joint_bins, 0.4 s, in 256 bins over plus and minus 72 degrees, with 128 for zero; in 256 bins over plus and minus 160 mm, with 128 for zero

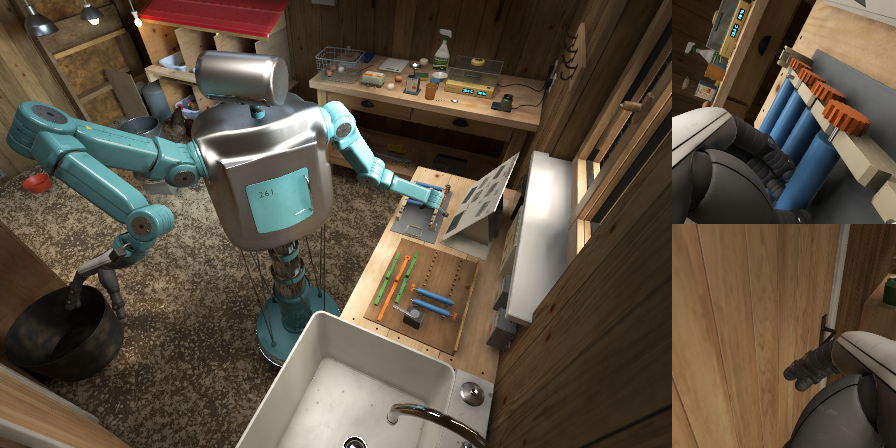R joints -10 135 7 130 -97 94 11, 352 -489 507, 50 -41 -76, -63 -78 0, 96, tips 15 -12 123, 21 106 124, 4 106 125. L joints -6 26 42 58 -25 -84 82, 40 671 34, -38 -9 -92, 60 -78 -17, 17, tips 14 -31 124, 24 -63 125, 6 -63 125. Torso joints 476. Base. Camera 919 -201 1139, -62 30 -72, 46 89 -2

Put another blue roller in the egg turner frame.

128 128 128 128 128 128 128 255 128 128 128 128 128 128 128 128 128 129 129 128 126 128 129 128 32 128 136 130 129 124 129 128 124 129 128 128 128 128
